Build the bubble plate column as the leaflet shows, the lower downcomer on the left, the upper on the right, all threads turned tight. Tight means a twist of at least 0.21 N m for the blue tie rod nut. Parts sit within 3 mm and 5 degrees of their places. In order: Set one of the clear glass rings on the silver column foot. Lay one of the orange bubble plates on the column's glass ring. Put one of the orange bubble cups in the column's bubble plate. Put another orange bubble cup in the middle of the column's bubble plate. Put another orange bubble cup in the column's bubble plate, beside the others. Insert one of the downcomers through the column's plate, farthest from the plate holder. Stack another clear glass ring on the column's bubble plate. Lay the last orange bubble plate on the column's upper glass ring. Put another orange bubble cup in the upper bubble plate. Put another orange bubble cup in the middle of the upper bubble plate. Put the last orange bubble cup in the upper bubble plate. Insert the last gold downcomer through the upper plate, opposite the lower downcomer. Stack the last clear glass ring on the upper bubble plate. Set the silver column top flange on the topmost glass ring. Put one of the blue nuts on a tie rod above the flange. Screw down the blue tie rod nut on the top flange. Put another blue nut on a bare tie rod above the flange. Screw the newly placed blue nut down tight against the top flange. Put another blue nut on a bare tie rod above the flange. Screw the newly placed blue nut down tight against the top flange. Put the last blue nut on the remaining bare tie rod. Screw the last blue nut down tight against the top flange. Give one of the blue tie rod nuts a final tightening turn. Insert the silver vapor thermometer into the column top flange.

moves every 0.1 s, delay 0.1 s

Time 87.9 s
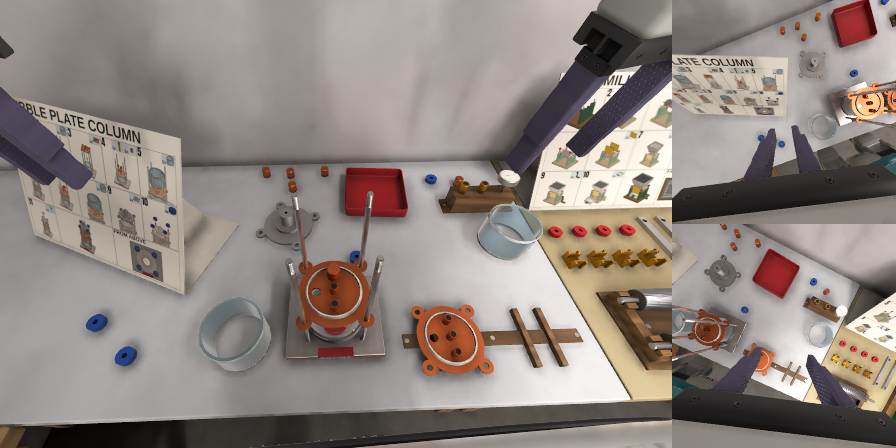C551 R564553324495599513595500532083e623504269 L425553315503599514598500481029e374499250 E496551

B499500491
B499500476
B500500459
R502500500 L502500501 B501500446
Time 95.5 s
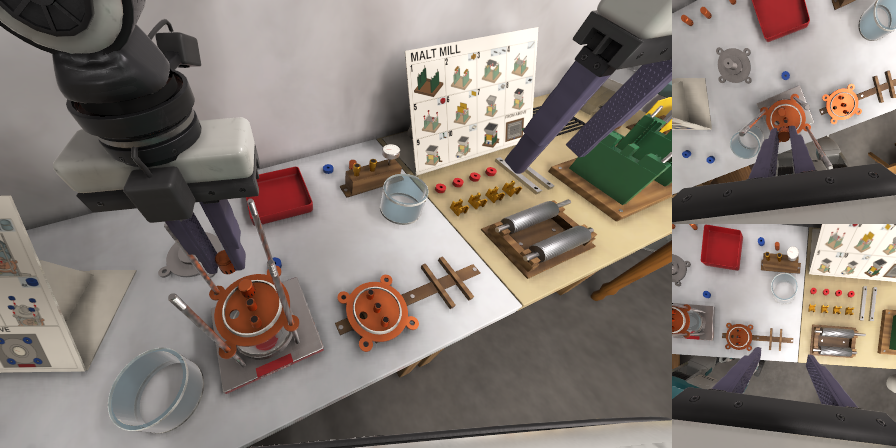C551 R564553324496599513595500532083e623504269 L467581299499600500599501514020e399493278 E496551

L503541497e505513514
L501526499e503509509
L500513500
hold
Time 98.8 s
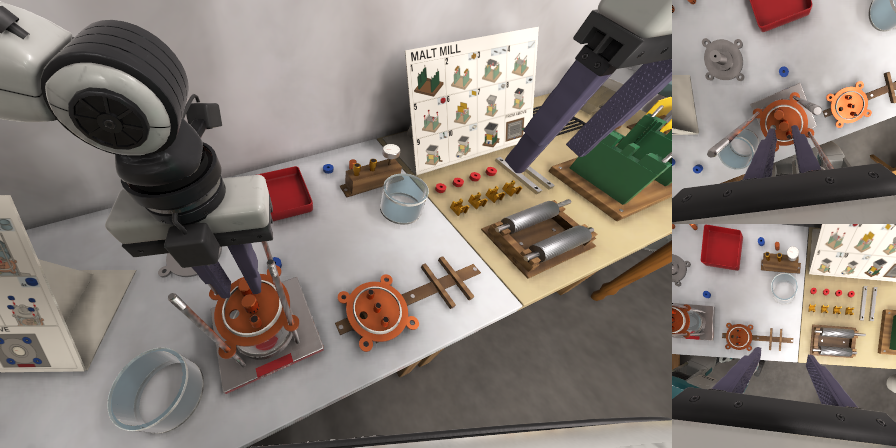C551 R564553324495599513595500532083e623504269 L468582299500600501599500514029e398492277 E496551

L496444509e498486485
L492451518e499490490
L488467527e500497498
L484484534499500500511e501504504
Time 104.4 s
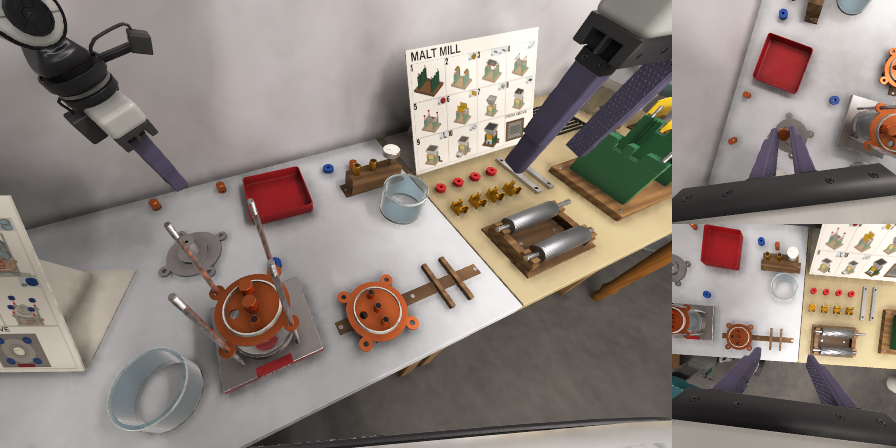C551 R564553324495599513595500532083e623504269 L431584347513598512564501423020e382512275 E496551

L523471470499537500500e500492496
L522472470499537500500e502493499
L522472471499537500500e503492500
L522471470499536500500e506491502
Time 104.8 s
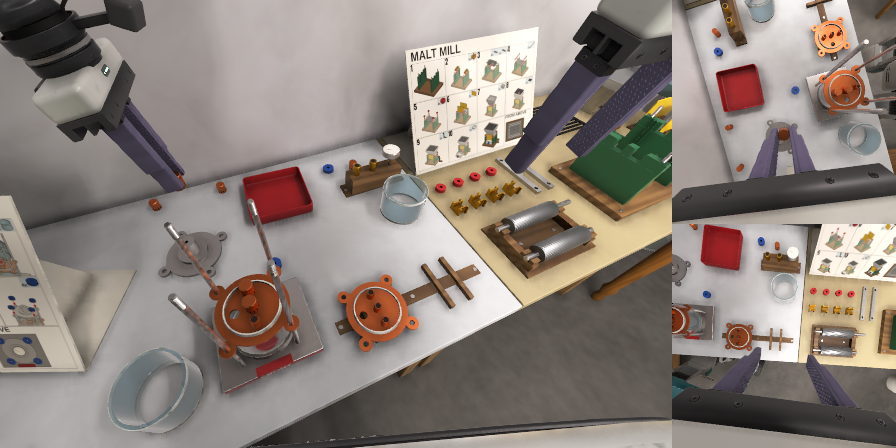C551 R564553324496599513595500532083e623504269 L441571334517599503512501401020e382509273 E496551

L522470469499536500500e507491503
L523470468499537500500e509489504
L524469468499537500500e511487505
L525471466499535500500e513487506
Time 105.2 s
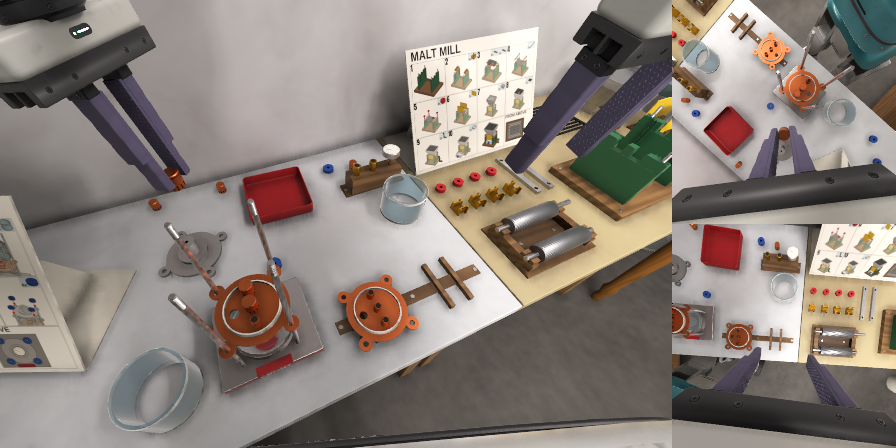C551 R564553324496599513595500532083e623504269 L451558320515599493457500409020e386504275 E496551

L526479463499533500500e512490506
L528490461499530500500e512492507
L528504462499527499500e511496509
L527515464499524499500e510500510
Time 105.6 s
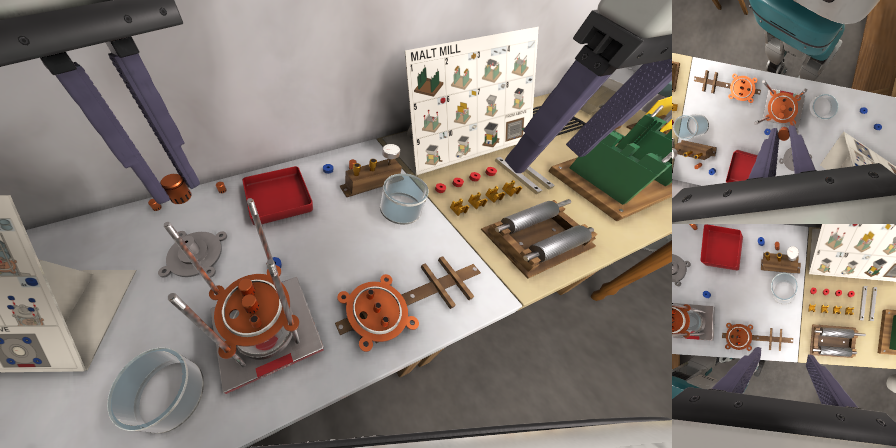C551 R564553324496599513595500532083e623504269 L462550303510599487420500440020e392500278 E496551

L521529472499517499500e507507511
L514541482500510499500e503513510
L507551491500504499500e499520510
L502556497e497523509
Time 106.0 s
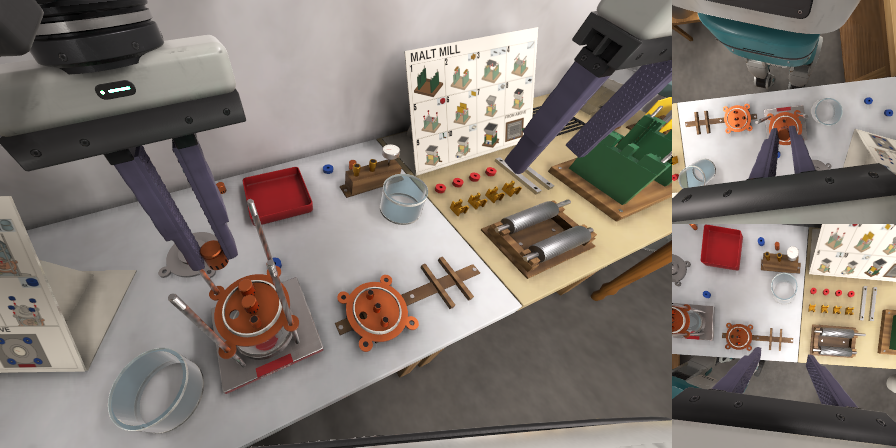C551 R564553324496599513595500532083e623504269 L470565292507599484408500461020e394505283 E496551

L501555500e498523509
L500550500e499522508
L500538500e500517506
L500525500
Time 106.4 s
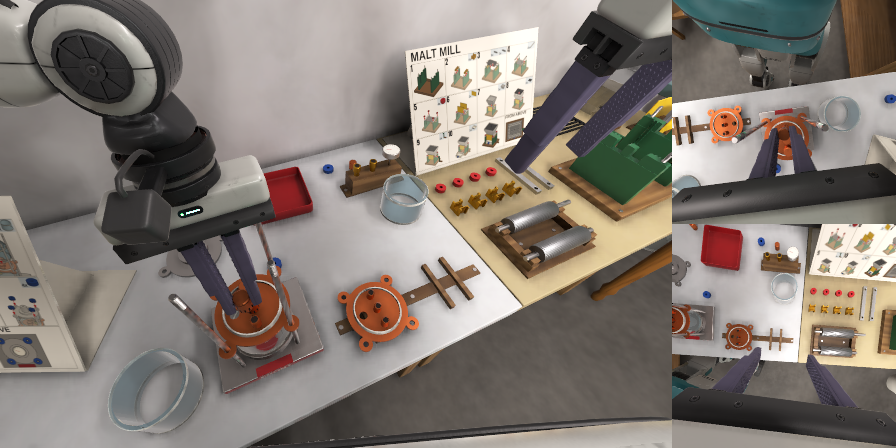C551 R564553324496599513595500532083e623504269 L471588292507598484408500461020e393514286 E496551

L500512500
L500504500
hold
hold
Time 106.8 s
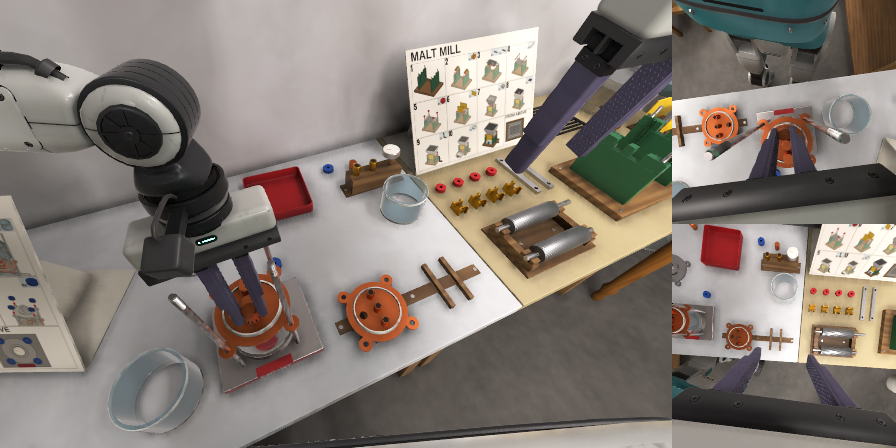C551 R564553324496599513595500532083e623504269 L471593292507598484408500460020e393516287 E496551

L499505501
L499511501
L499513500
L500512500
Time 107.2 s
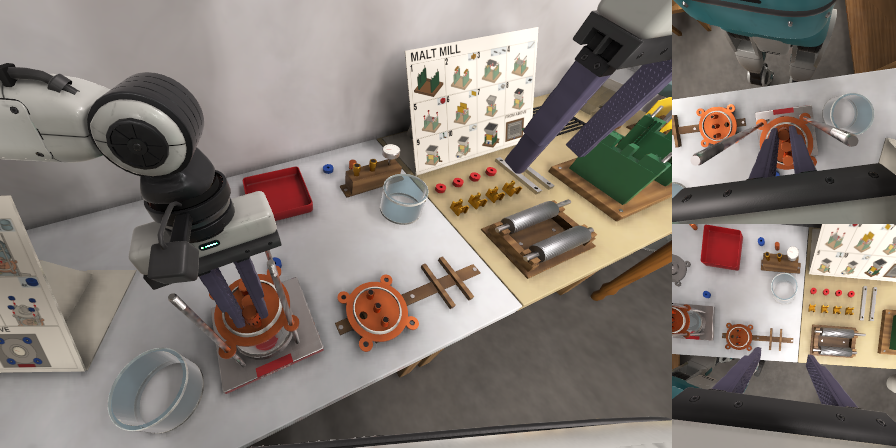C551 R564553324496599513595500532083e623504269 L470597292507598484408500460020e393518287 E496551

L500511500
L500510500
L500506500
hold
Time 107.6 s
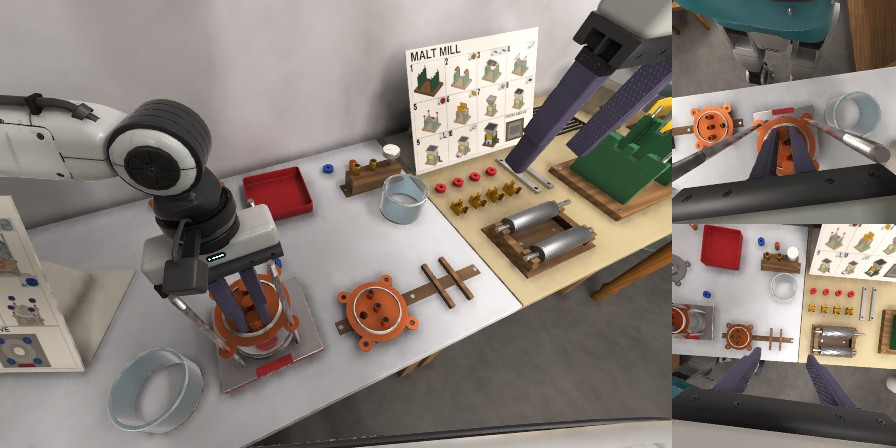C551 R564553324496599513595500532083e623504269 L470601292507598484408500460020e393520288 E496551

hold
L500500500500500500510
L500500500500500500509
hold
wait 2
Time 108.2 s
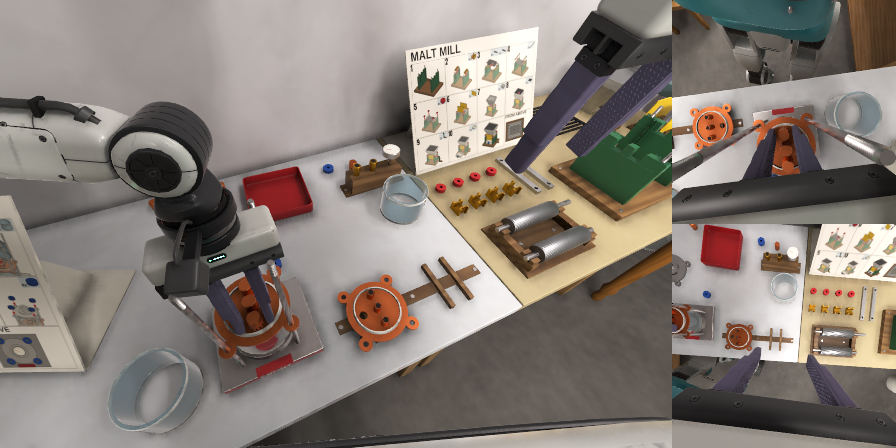C551 R564553324496599513595500532083e623504269 L470601292507598484408500460029e393520288 E496551

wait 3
L500488500
L500474500e501485496
L500460500e500478493
L500449500e501477492
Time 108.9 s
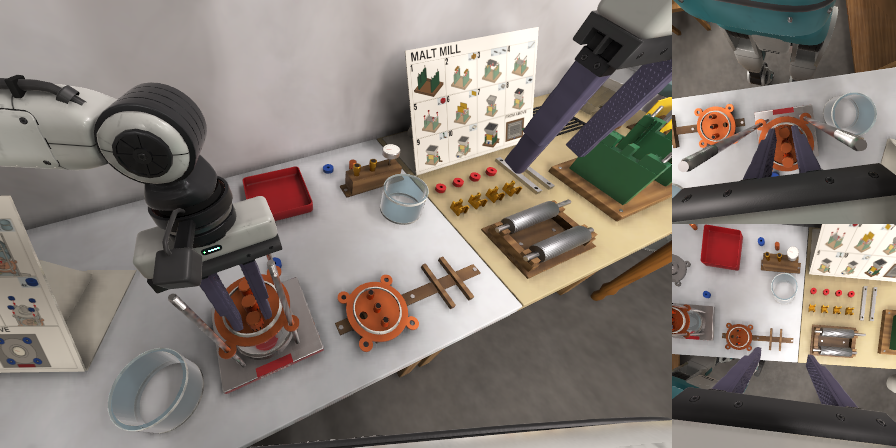C551 R564553324496599513595500532083e623504269 L471593292507599484408500460029e393515286 E496551

L500442500e501476491
L499441500e503474490
L496445501e502477490
L492452503499499501500e500483491
